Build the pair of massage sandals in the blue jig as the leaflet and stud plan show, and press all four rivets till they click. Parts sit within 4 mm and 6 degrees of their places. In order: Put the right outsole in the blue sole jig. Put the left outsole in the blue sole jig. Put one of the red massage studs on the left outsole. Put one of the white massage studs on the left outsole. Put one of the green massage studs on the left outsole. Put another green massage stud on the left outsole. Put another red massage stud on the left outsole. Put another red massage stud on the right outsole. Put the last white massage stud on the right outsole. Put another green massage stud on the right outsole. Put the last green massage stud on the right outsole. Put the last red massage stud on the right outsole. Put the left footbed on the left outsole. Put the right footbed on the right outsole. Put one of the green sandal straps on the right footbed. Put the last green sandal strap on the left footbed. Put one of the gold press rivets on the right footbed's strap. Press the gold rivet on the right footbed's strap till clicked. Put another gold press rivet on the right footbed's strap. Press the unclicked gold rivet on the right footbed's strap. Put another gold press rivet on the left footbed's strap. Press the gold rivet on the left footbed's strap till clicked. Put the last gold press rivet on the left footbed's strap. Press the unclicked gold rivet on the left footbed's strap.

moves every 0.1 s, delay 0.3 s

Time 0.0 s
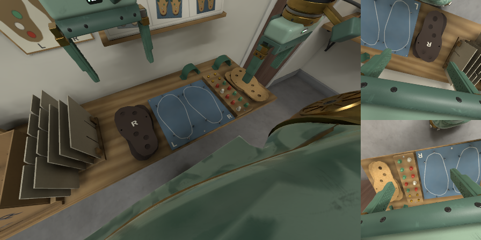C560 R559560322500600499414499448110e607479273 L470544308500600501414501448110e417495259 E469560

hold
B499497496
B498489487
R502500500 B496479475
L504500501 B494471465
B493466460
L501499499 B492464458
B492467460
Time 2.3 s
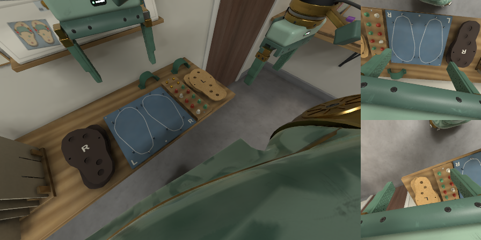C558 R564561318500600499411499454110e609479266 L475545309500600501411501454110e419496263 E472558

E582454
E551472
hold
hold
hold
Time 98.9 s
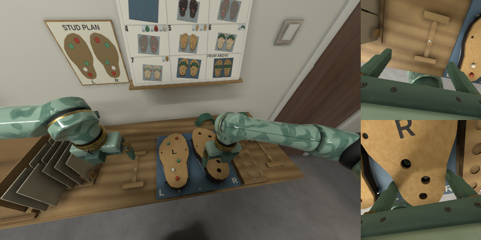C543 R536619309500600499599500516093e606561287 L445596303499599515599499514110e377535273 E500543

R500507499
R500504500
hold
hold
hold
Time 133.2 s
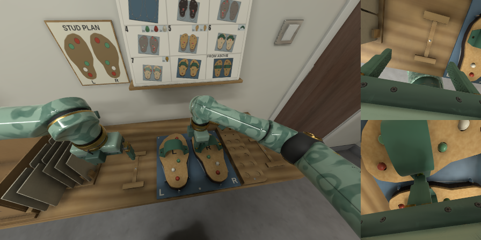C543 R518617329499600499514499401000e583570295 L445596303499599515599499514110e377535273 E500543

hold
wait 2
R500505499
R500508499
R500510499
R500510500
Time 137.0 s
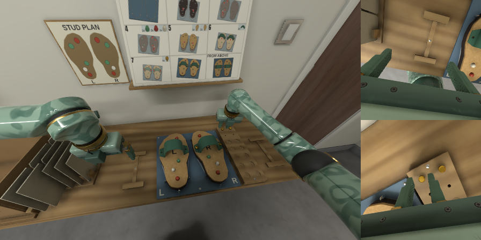C543 R558620363503597525599500488028e592579287 L445596303499599515599499514110e377535273 E500543

R500505499
R500508500
R500509500
R500507499
R500503499
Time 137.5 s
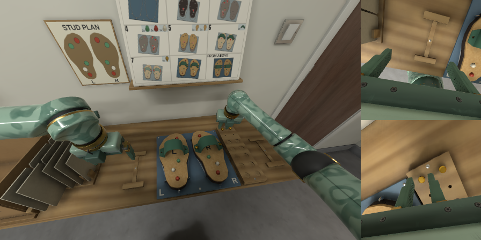C543 R558623363503597525599500488028e591580287 L445596303499599515599499514110e377535273 E500543

hold
hold
R500499500500500500472
hold
hold
R500500499
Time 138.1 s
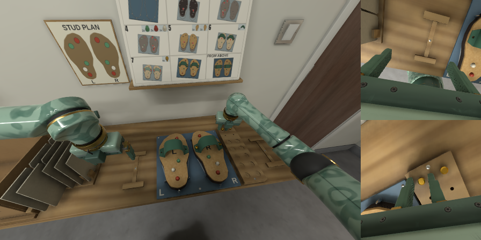C543 R558625363503597525599501488028e591580286 L445596303499599515599499514110e377535273 E500543

R500494499
R500484499
R500477494500503500500
R498477485500508500500
R497480476500513499500e508500496
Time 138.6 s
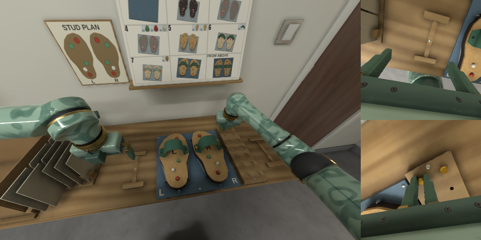C543 R558623363503597525599500488012e592579287 L445596303499599515599499514110e377535273 E500543

R497483470499517499500
R494484470499518500500
R490483472499518500500
R485482475499519500500
R481480478499519500500
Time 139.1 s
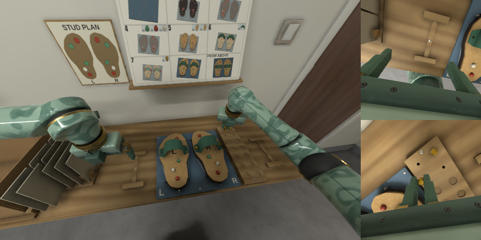C543 R556611352508597524594500466012e597578285 L445596303499599515599499514110e377535273 E500543

R478480480499519500500
R476483482499519501500
R472488484499519501500
R469493487499519500500e480469518
R467496491499518500500
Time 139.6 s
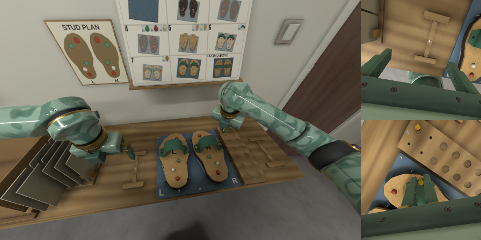C543 R547601340517597520577500436012e597564291 L445596303499599515599499514110e377535273 E500543

R465498492499518501500
R465499492500518501500
R466499492500518500500
R465499491500518500500
R464500491500518500500
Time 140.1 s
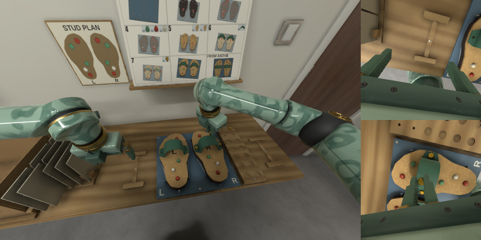C543 R529599334522597512549499413012e582552300 L445596303499599515599499514110e377535273 E500543

R468508492500516501500e469500504
R475522493500512501500e476515501
R483530494500506501500
R491528496501502500500
R497519497
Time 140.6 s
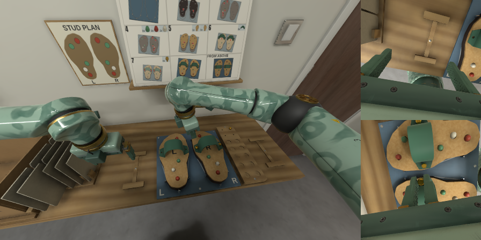C543 R510602330525597504519499402012e565549304 L445596303499599515599499514110e377535273 E500543

R500508498
hold
hold
R500503499500500501500
R501506499
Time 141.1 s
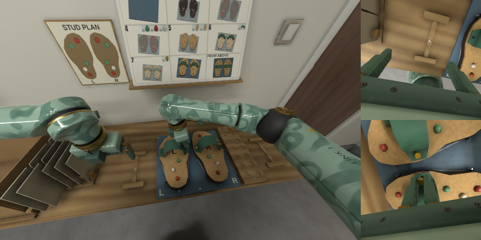C543 R507612328525597503515499401012e562555303 L445596303499599515599499514110e377535273 E500543

R501507500
R501507500
R500507499
R500508499
R500508499
